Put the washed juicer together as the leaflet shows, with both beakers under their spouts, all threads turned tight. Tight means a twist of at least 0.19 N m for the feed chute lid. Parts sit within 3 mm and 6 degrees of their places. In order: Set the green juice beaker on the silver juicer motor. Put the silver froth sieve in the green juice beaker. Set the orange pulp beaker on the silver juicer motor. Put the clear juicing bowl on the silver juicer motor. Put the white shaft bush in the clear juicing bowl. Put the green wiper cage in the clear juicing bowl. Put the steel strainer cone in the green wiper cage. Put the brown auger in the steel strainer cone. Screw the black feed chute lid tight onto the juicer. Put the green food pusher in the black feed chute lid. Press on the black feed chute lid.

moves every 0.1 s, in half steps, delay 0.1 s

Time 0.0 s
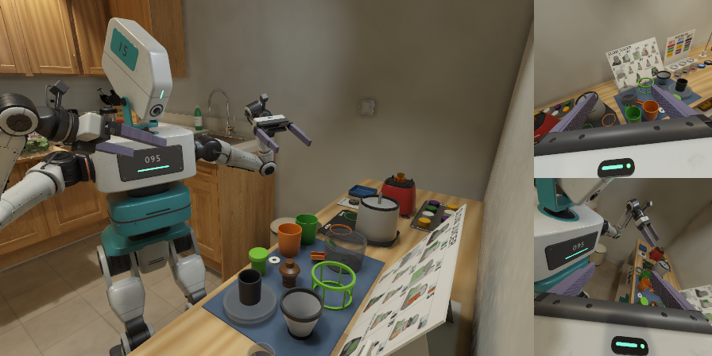C519 R425547435556541572583471453128e345581386 L524558493553537424417504444128e499600578

hold
R500496500 L500496500
R500486500e500486500 L500486500e500486500
R500470500e500470500 L500470500e500472500
R500458500e500458500 L500458500e500458500
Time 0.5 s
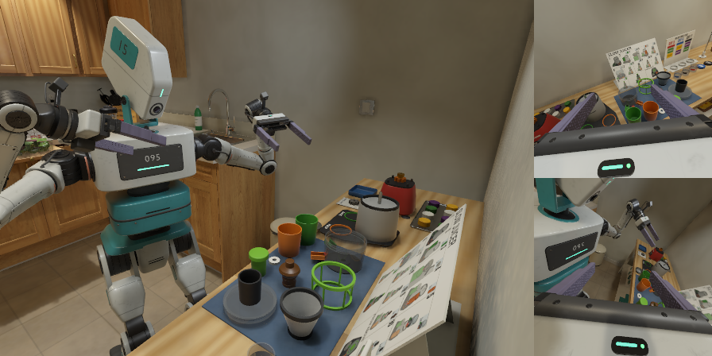C519 R425544435556541573583471453128e345580385 L525555493553537424417504444128e500598578

R500450500e502452499 L500450500e504448502
R500454500e502456499 L500454500e503452501
R500458500e502458499 L500456500e502456499
R500458500e500460500 L500458500e500460500
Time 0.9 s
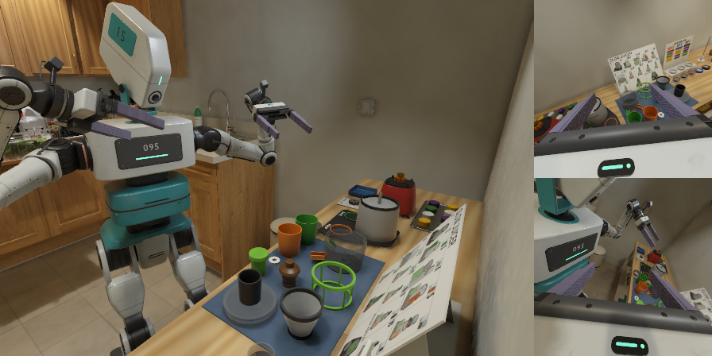C519 R425534435556541573583471453128e345570385 L524545493553537424417504444128e500588578

R500460500e500460500 L500460500e500462500
R500462500e500462500 L500462500e500464500
R500464500e500462500 L500464500e500464500
R500466500e498464501 L500466500e498466501
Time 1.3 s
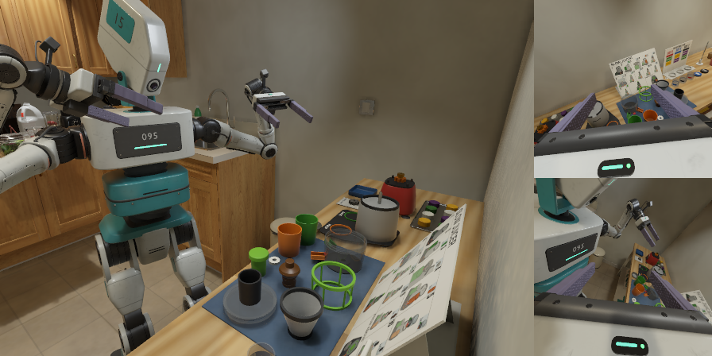C519 R425525435556541572583471453128e346561385 L524536493553537424417504444128e500579578

R500464500e500464500 L500464500e498464501
R500462500e500462500 L500462500e500462500
R500466500e498466501 L500466500e499468498
R500480500e494476501 L500480500e493482497
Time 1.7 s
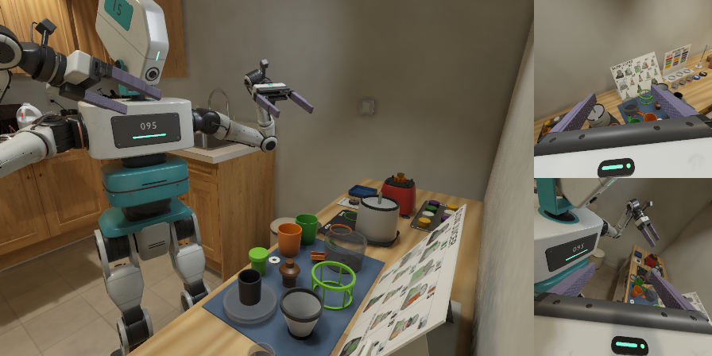C519 R425517435556541572583471453128e345553385 L524528493553537424417504444128e500571578

R500494500
L500500500
hold
hold
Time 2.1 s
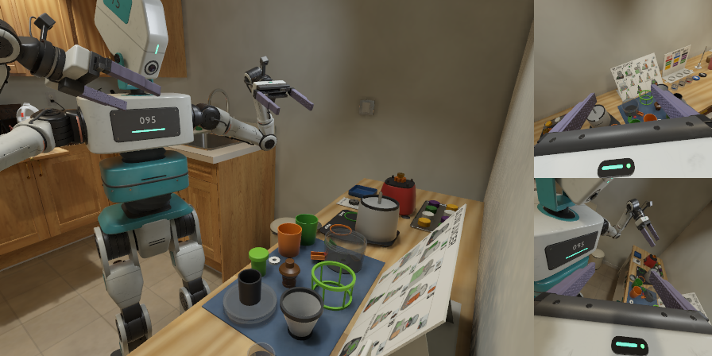C519 R425516435556541572583471453128e345550386 L524527493553537424417504444128e499569578

R500498500
B502500500
B511500499
B525500498
B540500497
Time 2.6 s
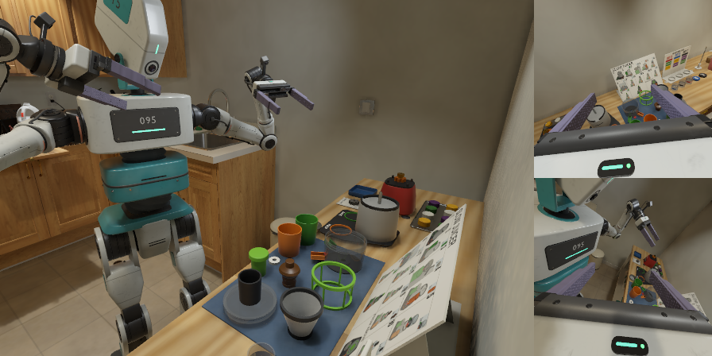C519 R425515434556541572583470453128e346550384 L525526492553536423417504444128e500568576

B551500497
B557500497
B559500496
B556500496
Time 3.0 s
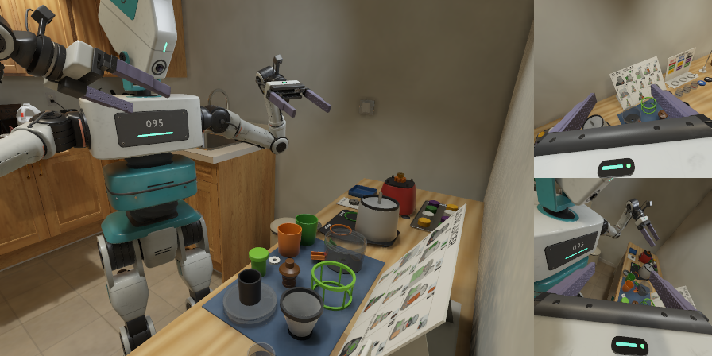C519 R437515417557541572582471452128e357550368 L538527474552537423416504445128e513568559

B550500497
B540500498
B527499498
B511499499
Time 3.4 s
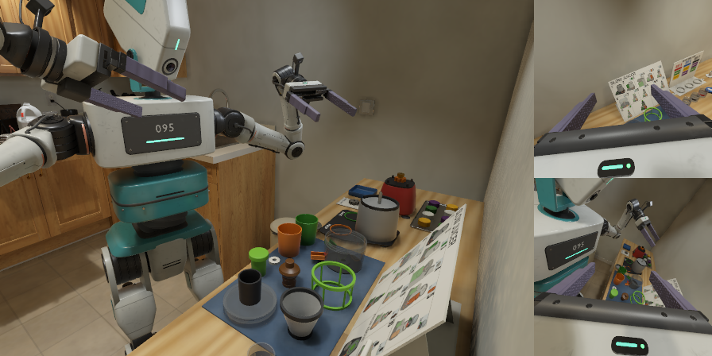C519 R450516398557540571582471451128e369550351 L551527454552537423416504446128e527568540

B496500506
B482500521
B469499538
L499498506 B458498552
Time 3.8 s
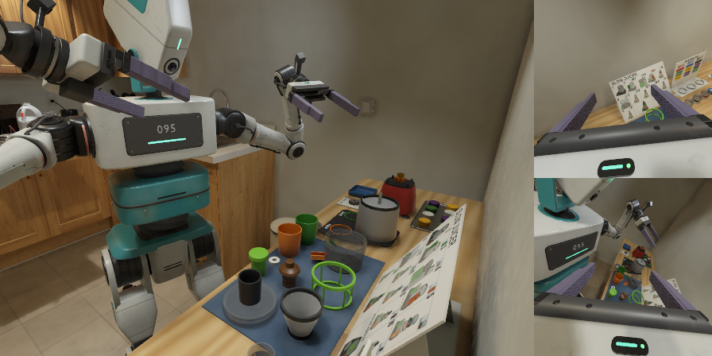C519 R452516399555540573583471453128e372550349 L551527457553537424417504444128e525568543

R499498505 L497498506 B451498561
B448497566
B448497566
B452497561
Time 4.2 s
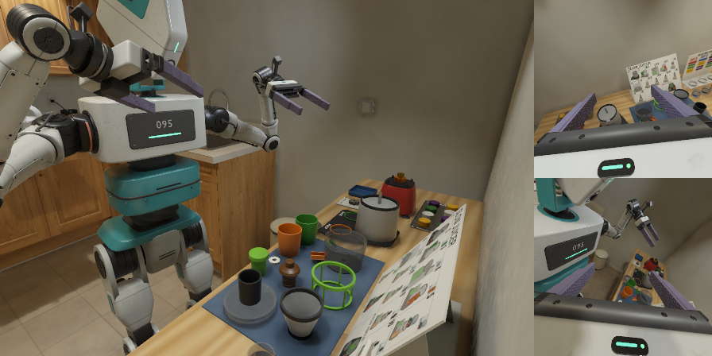C519 R451515423541541581590471469128e381550359 L538527498566537434428504430128e498569576

B461498550
B472498536
B485499520
R503502493
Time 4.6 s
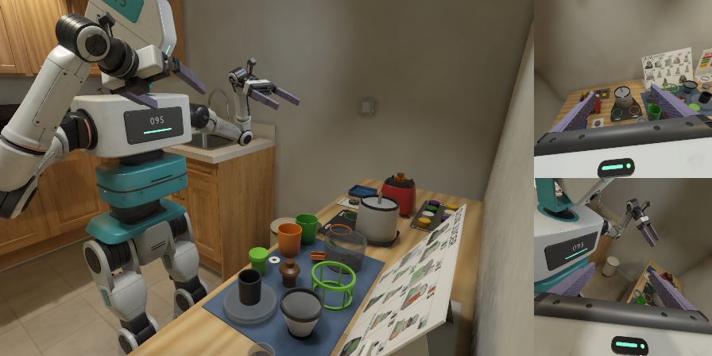C519 R445515443528541587594470483128e387550369 L520526531576536445440504420128e468569602

L505502493
hold
hold
hold
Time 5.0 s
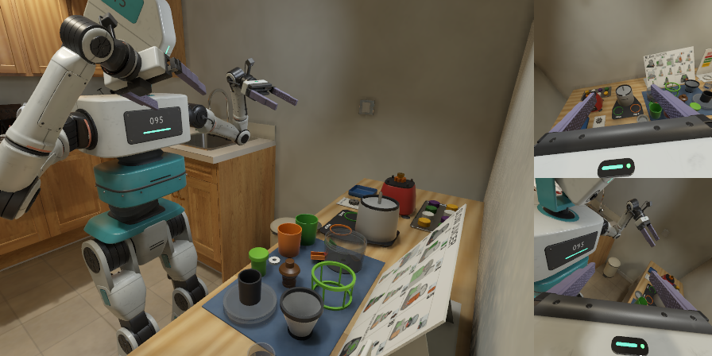C519 R446516443528541587594471484128e387550369 L520527531576537446441504419128e467568603

hold
L500500500
hold
hold
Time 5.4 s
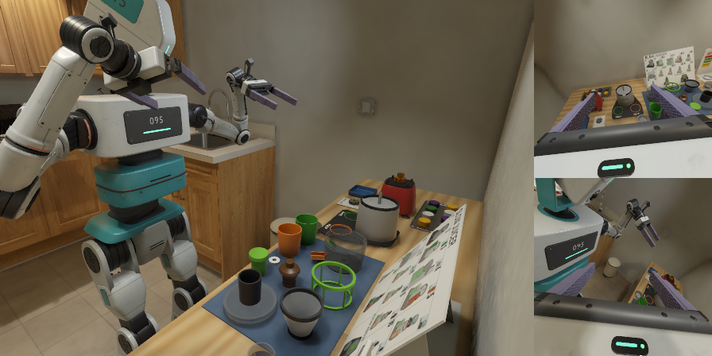C519 R446515443528541587594471484128e387550369 L519527532576537446441504419128e467568603

hold
L505520485502508502476
L510542469502516502500
L516564458503522504500
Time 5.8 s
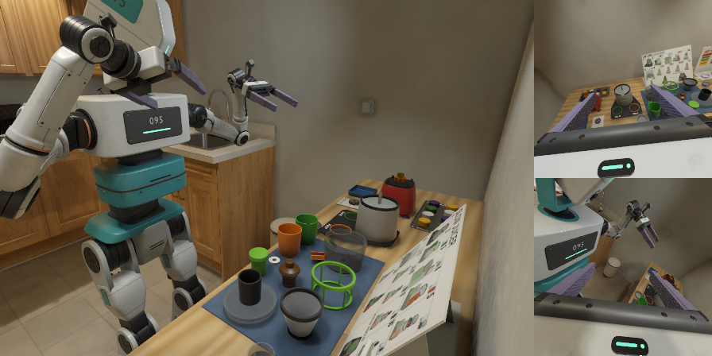C519 R445515443528541587594471484128e387550370 L520530530574538444438505422127e466569603

L518576449505526503500
L519582445505528503500
L517584443505528503500
L517586443505528505500
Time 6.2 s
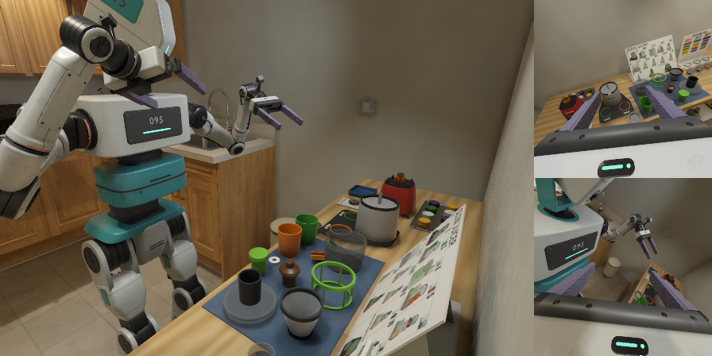C519 R445515443528541587594471484128e387550370 L524546518560541432424505436104e461580599

L517586445507528505500
L517584445507528503500
L517584445505528503500
L517584445505530505500
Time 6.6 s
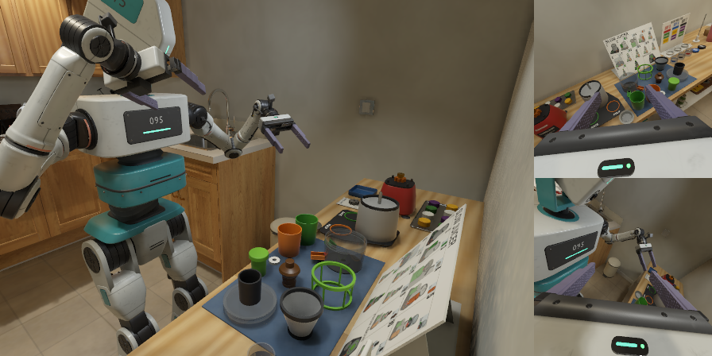C519 R445515443528541587594471484128e387550370 L527565506543546423412505454104e459584598

L517584445505530505500
L517582445505530505500
L517582445507530503500
L517582447507532503500
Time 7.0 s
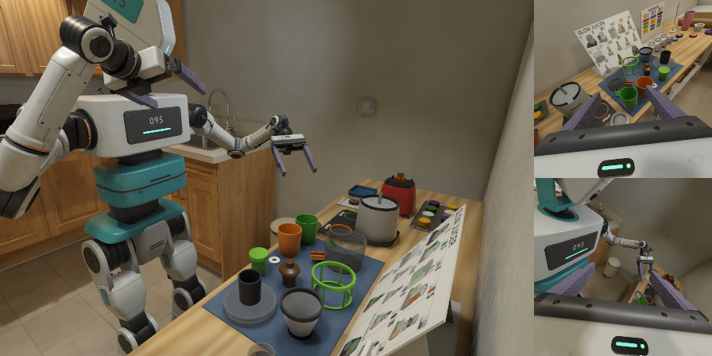C519 R445515443528541587594471484128e387550369 L531584494523551417403503476104e464584595

L517580447507532505500
L516578448507530505500
L512574450505526503500
L508558460502518502500
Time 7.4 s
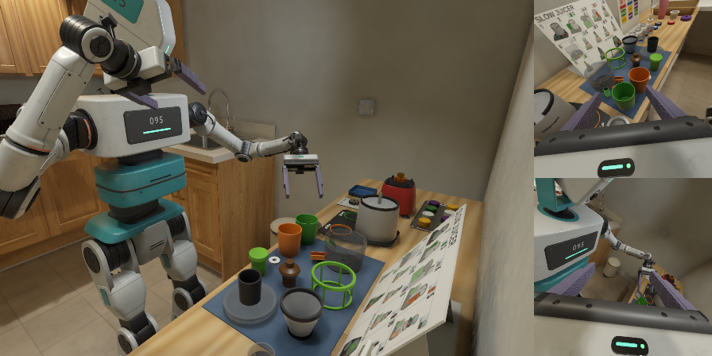C519 R446515443528541587594471484128e387550369 L534601482501555416400501499104e475585584

L506540470502508502500
L503522485
hold
hold
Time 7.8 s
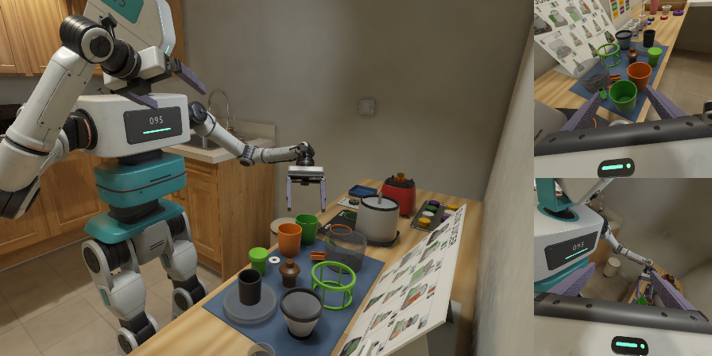C519 R445515443528541587594471484128e387550370 L535609477495556417400499506104e479587575

hold
hold
hold
L501516487
L501534475
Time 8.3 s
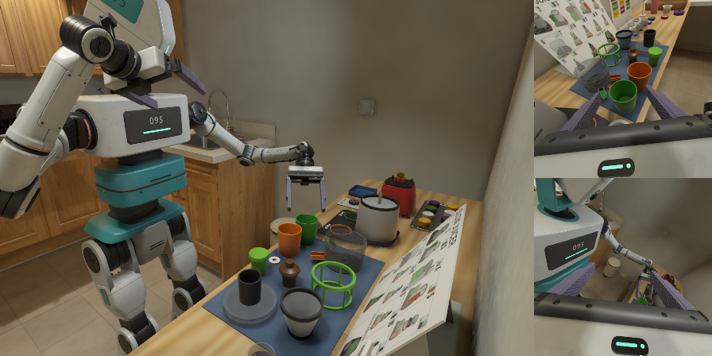C519 R445515443528541587594471484128e387550370 L535609476496556417400500505104e479587575

L501544465500500498500
L500546463
L499540467
L499528476e495516477
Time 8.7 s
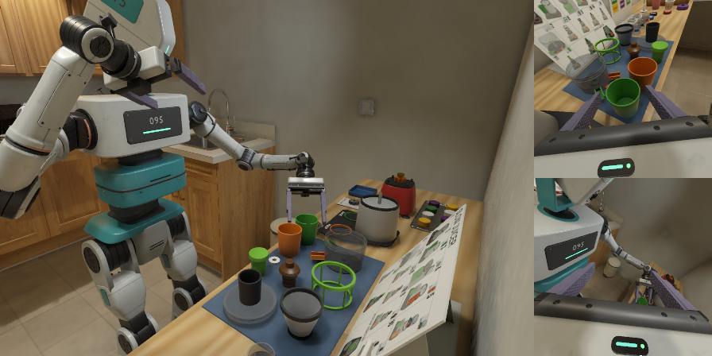C519 R445515443528541587594471484128e387550370 L535619469496556417400500506104e478591570

L500516490
hold
hold
L502500500
hold
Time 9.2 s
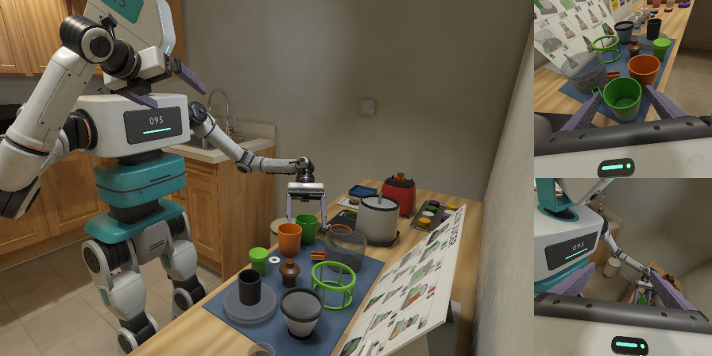C519 R445515443528541587594471484128e387550370 L535622467496556417400500505104e478593567

L500500500500500500464
hold
hold
hold
hold
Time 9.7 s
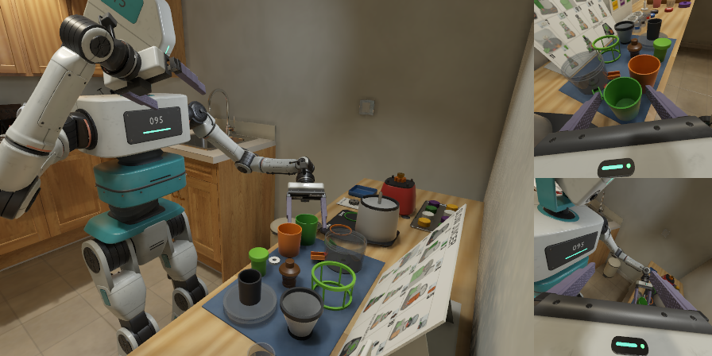C519 R445515443528541587594471484128e387550370 L535622467496556417400501505099e478593567

hold
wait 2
L500498500
L502484502500498500500
L508468509500494500500
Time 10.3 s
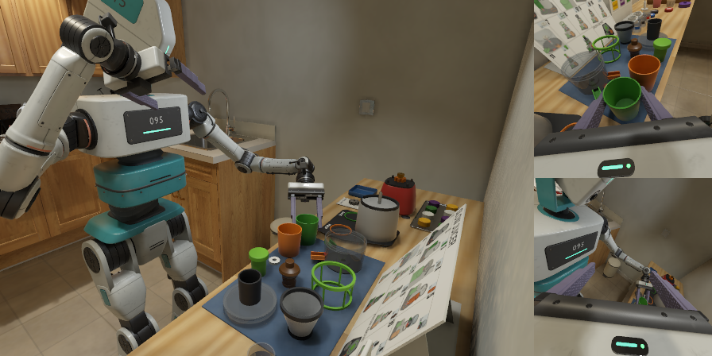C519 R445515443528541587594471484128e387550370 L535622467496556417400500505074e478593567

L525456530500482500500
L544450552500472500500
L561450565498468500500
L570454569498466500500
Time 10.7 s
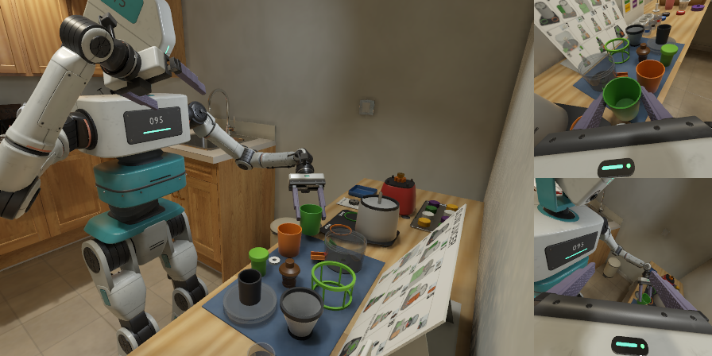C519 R445515443528540587594471484128e387550370 L541613473507556418400501492074e477590573

L578464571500464500500e496484529
L582474570502462500500e498486521
L588484567500462500500e501488514
L590494567500464500500e504490507
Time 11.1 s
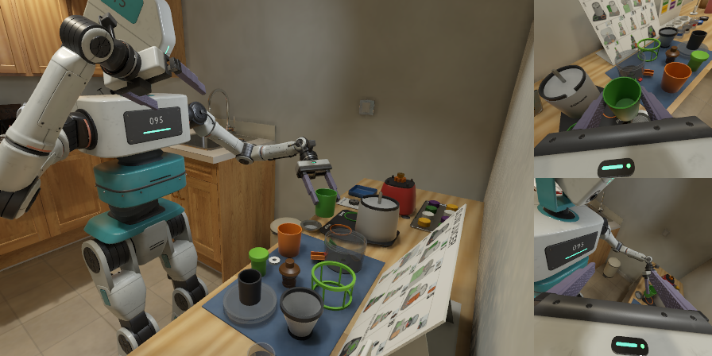C519 R445515443528540587594471484128e387550370 L557605488528556422406500466074e477586580

L591506563500464500500e507494496
L592514558500462500500
L590526550502462500500
L582534542502466498500
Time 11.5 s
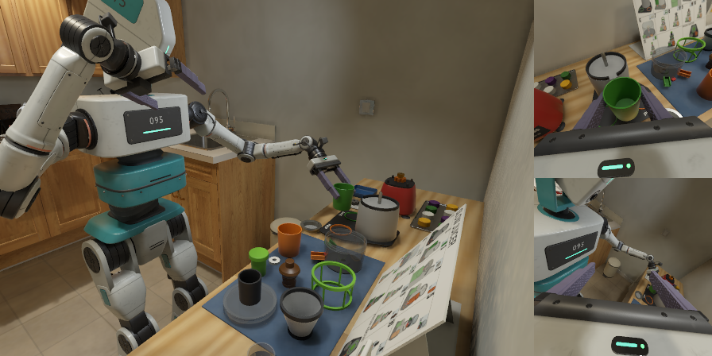C519 R445515443528541587594471484128e387550370 L577605502548556432419499442074e479584580

L557536527500476498500
L532532514500486500500
L513518505502492500500
hold
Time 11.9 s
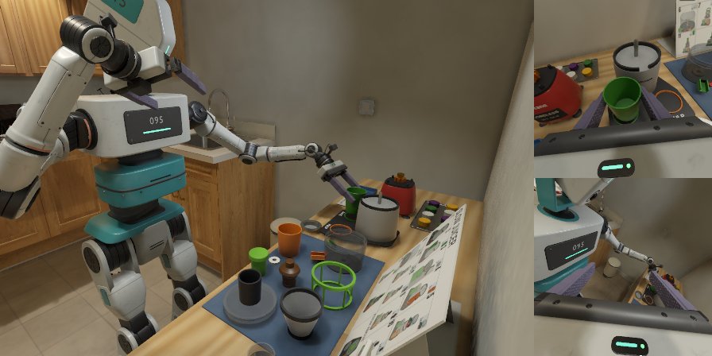C519 R446515443528541587594471484128e387550369 L590613509560556443431500428074e481585575

L498500500500500500500
hold
L500500500
L500502498
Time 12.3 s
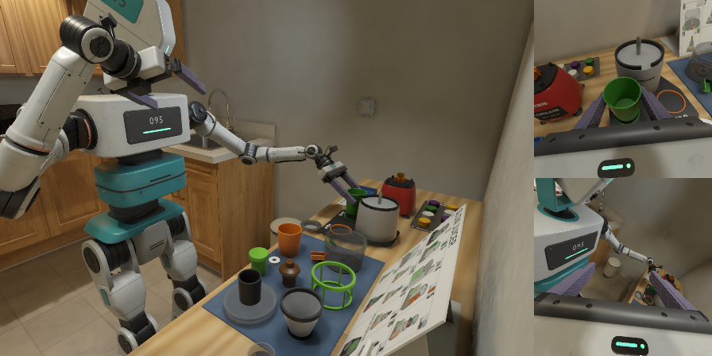C519 R445515443528541587594471484128e387550370 L591613509561556444432500427074e480585575

L502512498
L502524500
L500528500
L498524500502500500500
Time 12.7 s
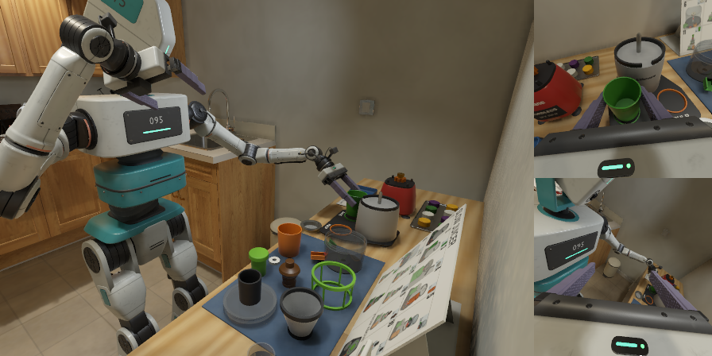C519 R445515443528541587594471484128e387550370 L591616509561556444432500427074e480586574

L500514500
hold
hold
hold
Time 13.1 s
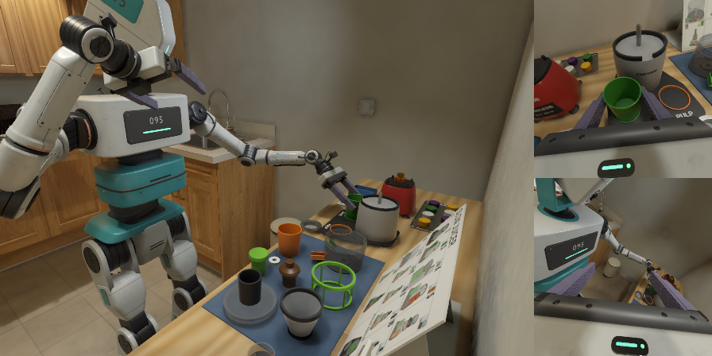C519 R445515443528541587594471484128e387550370 L591619509561556444432501427074e480587574

L500500500500500500530
hold
hold
hold
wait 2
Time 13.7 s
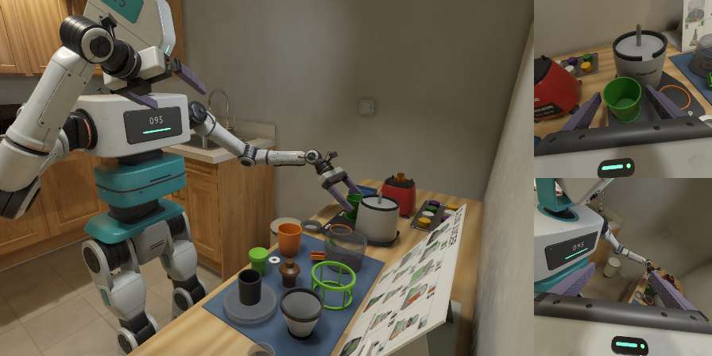C519 R445515443528541587594471484128e387550370 L591619509561556444432501427104e480587574

L495492505
L488480511
L476462521
L463444530e477488548
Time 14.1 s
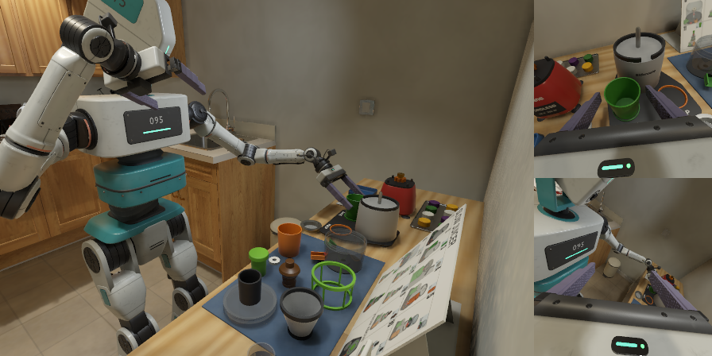C519 R446515443528541587594471484128e387550370 L589616511561556444432501427104e479586576

L441448523e465492555
L417472503e448502556
L401498486498500500500
L397514475
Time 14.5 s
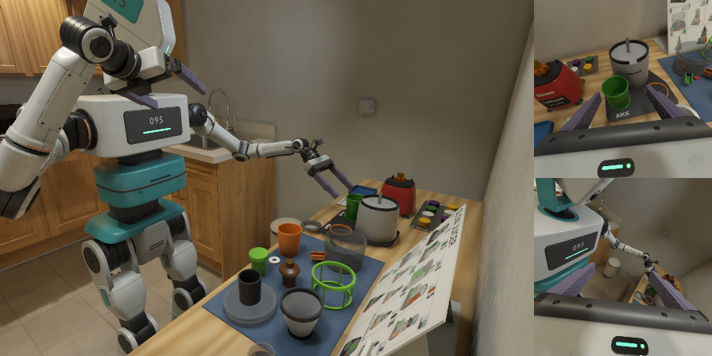C519 R445515443527540587594471484128e387550370 L574608514561556444432501427104e471585587

L400524464
L407534456498502502500
L414542451
L421548447
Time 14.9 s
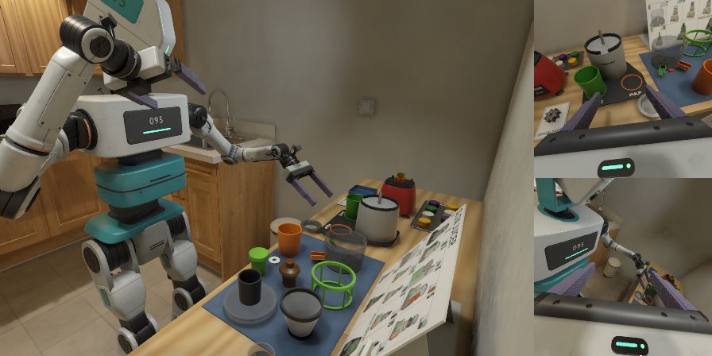C519 R445515443527541587594471484128e387550370 L553614506561556444432500427104e458591592

L437544452
L457538460
L474526475
L489512488
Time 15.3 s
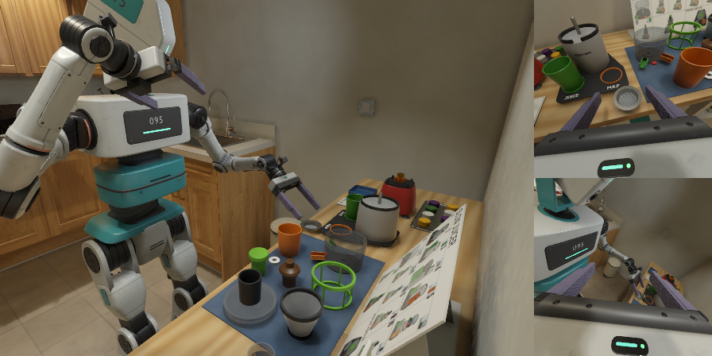C519 R445515443527541587594471484128e387550370 L541622496561556443432500427104e448599587

hold
hold
hold
L512520491
L523538481
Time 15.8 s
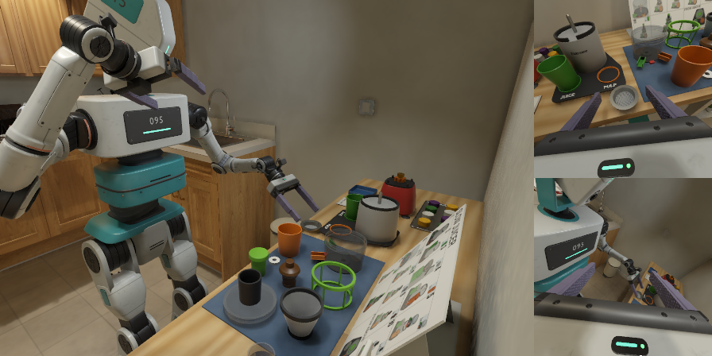C519 R445515443528541587594471484128e387550370 L540623496560556443432500427104e447600586

L524542479
L519534482
L510518490
hold
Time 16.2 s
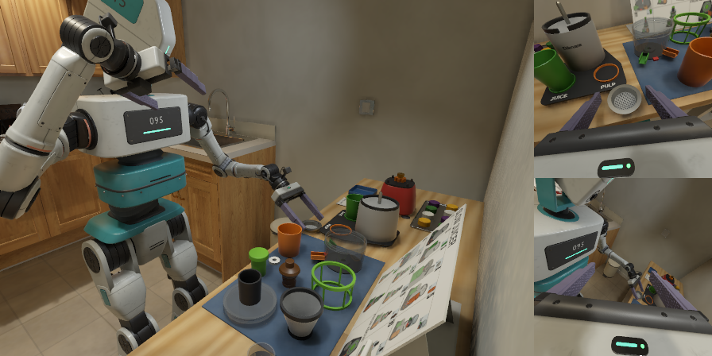C519 R446515443528541587594471484128e387550369 L545631492560556443432500427104e450603580

hold
L500500500500500500470
hold
hold
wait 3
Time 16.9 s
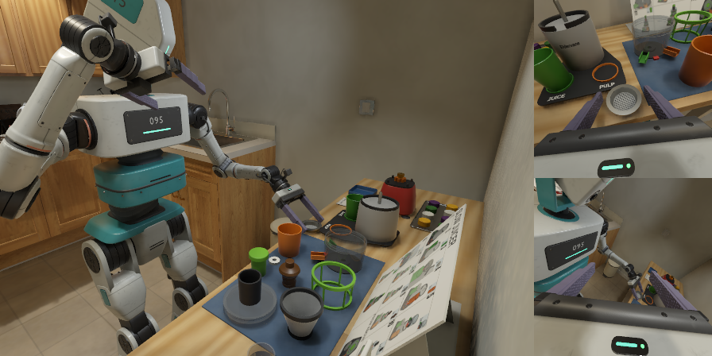C519 R445515443528541587594471484128e387550370 L545632491560556443432500427086e450603580

L500496500
L500480500
L502460502
L512436508
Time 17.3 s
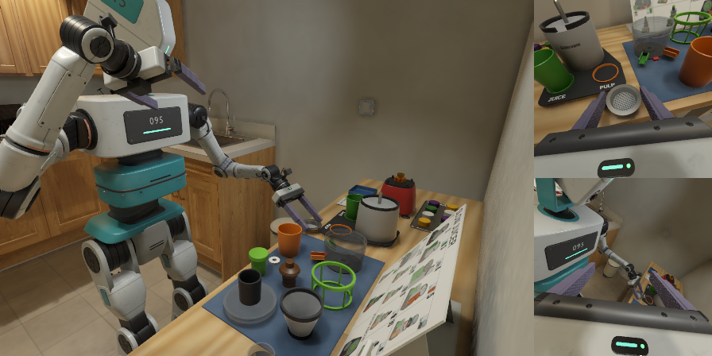C519 R446515443528541587594471484128e387550370 L545630491560556443432500427078e450603580

L525422513
L547418521
L565424527500498500500
L579434534500494498500
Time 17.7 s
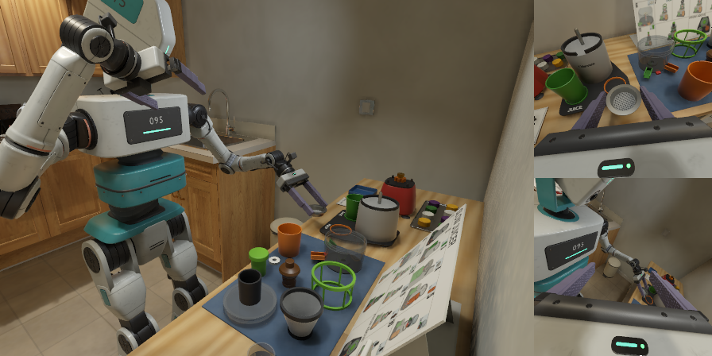C519 R445515443528541587594471484128e387550370 L551615494560556443432500427078e458598582

L586446537500492498500
L592460538500490500500
L598472539500486500500
L598486539500484500500
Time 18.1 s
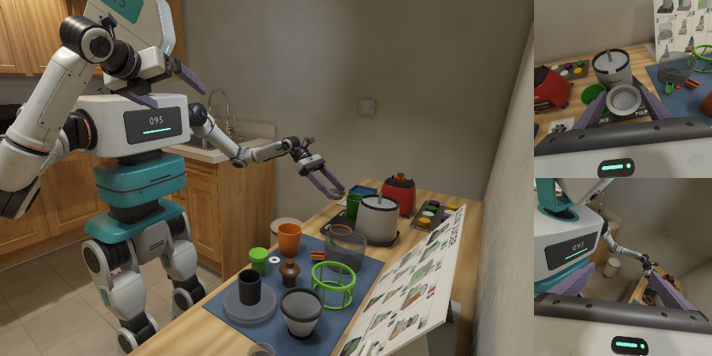C519 R445515443528541587594471484128e387550369 L570603502563556446435500424078e471591581

L591498536500484500500
L567510527500488498500
L540518516502492498500
L518514506
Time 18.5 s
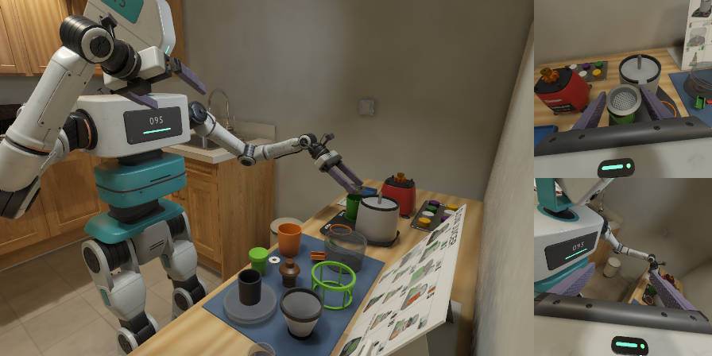C519 R446515443528541587594471484128e387550370 L588601509568556453444499417078e480587575

L506506501500498500500
hold
hold
L498510500
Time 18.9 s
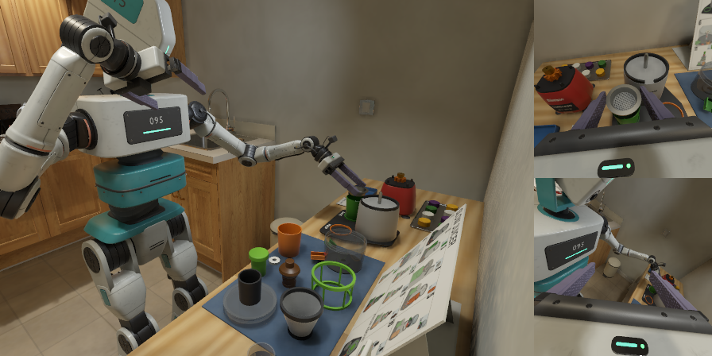C519 R445515443528541587594471484128e387550370 L591603510569556455445500416078e480587573

L498520498
L500528498
L500530500
L500526500
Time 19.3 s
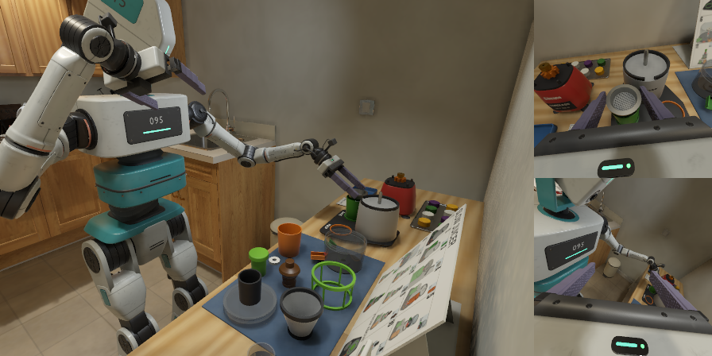C519 R445515443528541587594471484128e387550370 L591607510569556454445500416078e479588573

L500520500
hold
hold
hold
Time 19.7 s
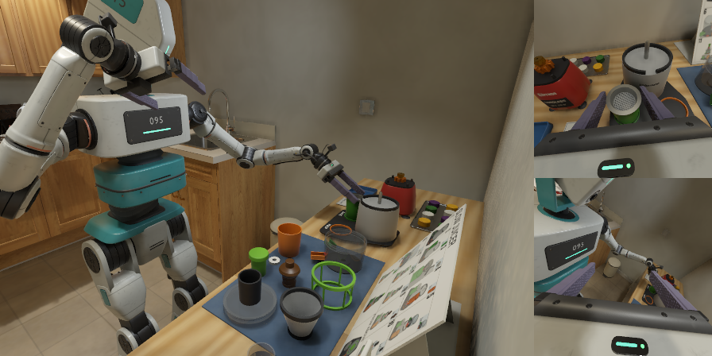C519 R445515443528541587594471484128e387550370 L591611510569556454445500416078e478589573

L500500500500500500527
hold
hold
hold
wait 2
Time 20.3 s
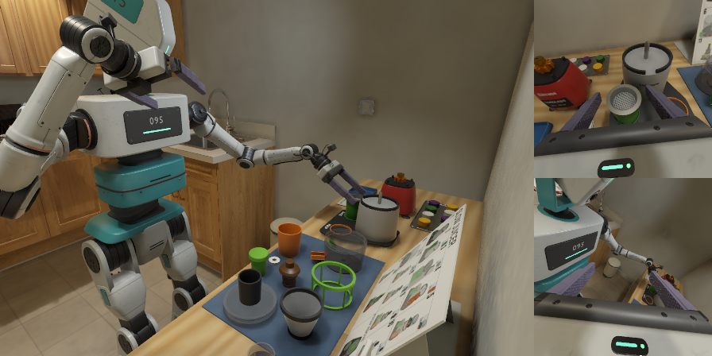C519 R445515443528541587594471484128e387550370 L591611510569556454445500416105e478589573

L495492503
L486478509
L468468503502502502500
L446464487503510504500
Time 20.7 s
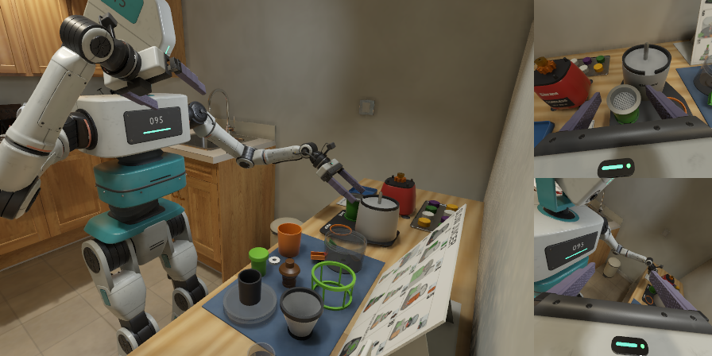C519 R446515443528541587594471484128e387550370 L589609511569556455445500416105e478589575

L429470466503516504500e486500519
L417482444503518504500
L410490431505520503500
L409494427505522505500
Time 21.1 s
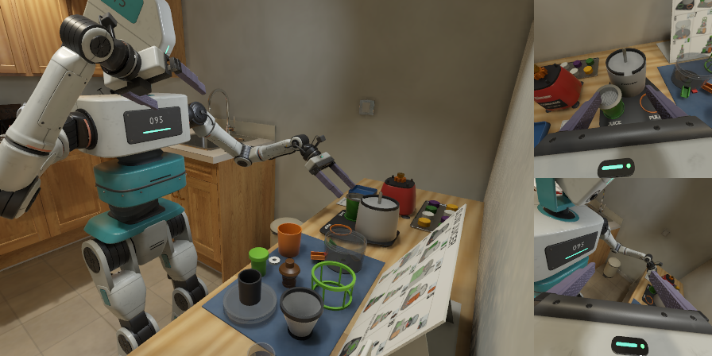C519 R445515443527541587594471484128e387550370 L575603504564558449438500422105e474589579

L409496427505520505500
L409500427503520505500
L409504425503520505500
L411506427505520505500
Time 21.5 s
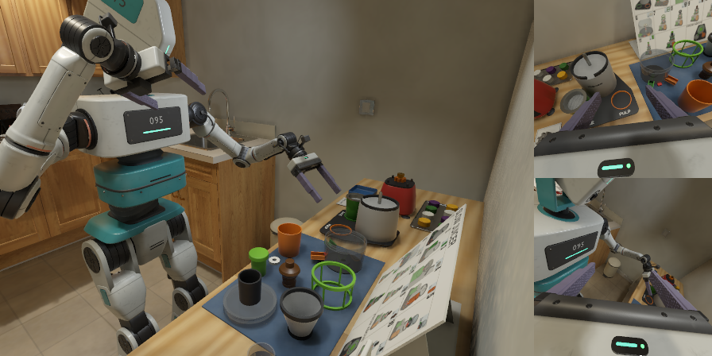C519 R445515443527541587594471484128e387550370 L555602488554562443427501432105e473590578

L411510427505520503500e500518471
L411514427503522504500e497522466
L413516426503520505500
L417520428503520505500
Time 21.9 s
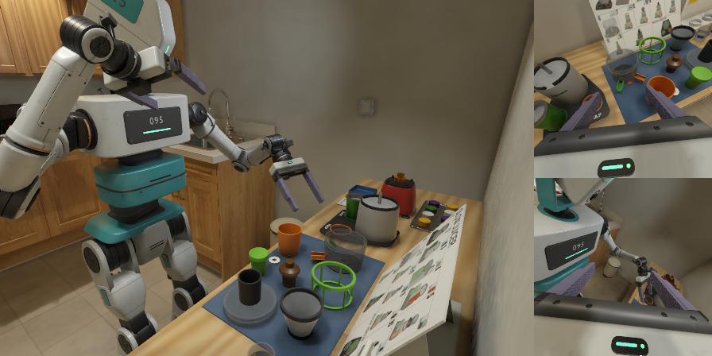C519 R445515443528541587594471484128e387550370 L535604472543565438417501444105e473594572

L428522438503516504500
L447520452502510502500
L467514470500506502500
L487508486
